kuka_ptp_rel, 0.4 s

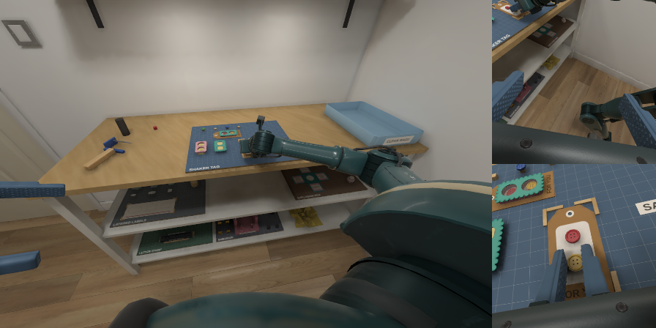R joints 54 56 -62 102 -159 67 70, 604 -348 29, 76 -26 -59, -32 -95 0, 18. L joints 36 48 -8 124 -64 84 -30, 353 136 214, -1 -89 -45, -100 1 0, 110. Torso joints 279. Camera 104 -42 418, 67 -38 -63, -49 -87 0

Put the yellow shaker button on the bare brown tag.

R: PTP_REL {A1 -0.44, A2 -0.18, A3 -0.13, A4 -0.54, A5 -0.47, A6 -0.60, A7 0.23}
R: GRIP(0.3)
L: PTP_REL {A1 0.07, A2 -0.04, A3 -0.08, A4 -0.06, A5 -0.04, A6 0.01, A7 0.01}
